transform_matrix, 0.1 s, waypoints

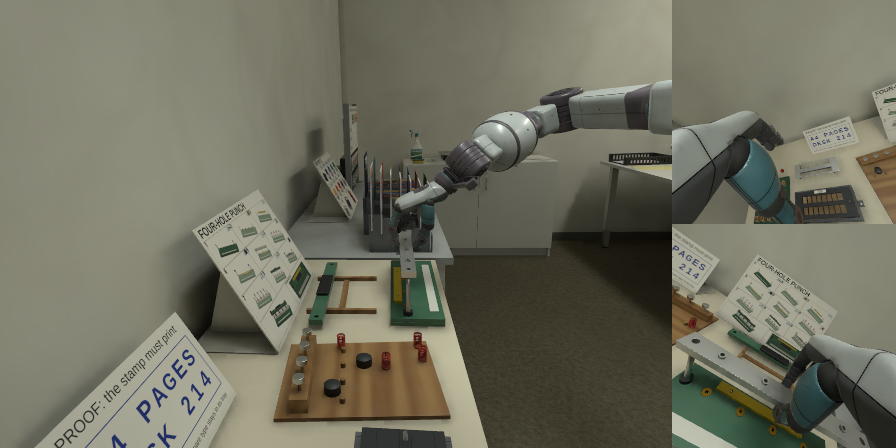R 615 -480 136, 15 -3 -99, 97 -20 15, 12, tips 21 37 153, 23 84 154, 9 55 79. L 725 149 589, 0 0 -100, -99 -12 0, 119, tips 22 14 152, 30 -130 154, 6 -130 154. Camera 868 541 479, -7 -96 -26, -100 8 -4
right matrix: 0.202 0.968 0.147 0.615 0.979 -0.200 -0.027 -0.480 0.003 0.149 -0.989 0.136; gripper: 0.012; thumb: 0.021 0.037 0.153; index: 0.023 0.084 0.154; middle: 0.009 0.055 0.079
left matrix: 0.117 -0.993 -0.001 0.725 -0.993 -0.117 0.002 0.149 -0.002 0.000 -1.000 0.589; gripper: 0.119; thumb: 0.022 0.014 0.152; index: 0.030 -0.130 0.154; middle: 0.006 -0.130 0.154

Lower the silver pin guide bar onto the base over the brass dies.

right matrix: 0.201 0.968 0.147 0.614 0.979 -0.200 -0.028 -0.480 0.003 0.150 -0.989 0.133; gripper: 0.000; thumb: 0.023 0.055 0.148; index: 0.025 0.068 0.150
left matrix: 0.117 -0.993 0.000 0.725 -0.993 -0.117 0.002 0.149 -0.002 0.000 -1.000 0.590
